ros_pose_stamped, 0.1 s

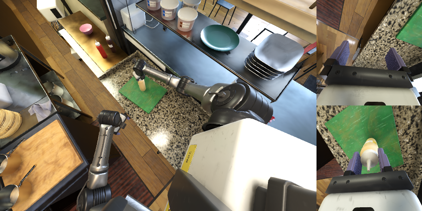R 561 -451 1081, 26 -12 -96, -42 -91 0, 43. L 446 -57 1144, 0 0 -100, 0 -100 0, 94. Base. Camera 185 -50 1803, 16 -32 -93, -89 -46 0
right_pose: {position: {x: 0.5608, y: -0.4512, z: 1.0811}, orientation: {x: 0.966, y: -0.211, z: 0.143, w: 0.032}}
right_gripper: {position: 0.0428}
left_pose: {position: {x: 0.4463, y: -0.0571, z: 1.1439}, orientation: {x: 1.000, y: 0.000, z: 0.000, w: 0.000}}
left_gripper: {position: 0.0940}
base: {forward: 0.0000, left: 0.0000, turn_left: 0.000}

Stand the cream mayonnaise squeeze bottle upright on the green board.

right_pose: {position: {x: 0.5607, y: -0.4512, z: 1.0810}, orientation: {x: 0.966, y: -0.211, z: 0.143, w: 0.033}}
right_gripper: {position: 0.0578}
left_pose: {position: {x: 0.4464, y: -0.0572, z: 1.1440}, orientation: {x: 1.000, y: 0.000, z: 0.000, w: 0.000}}
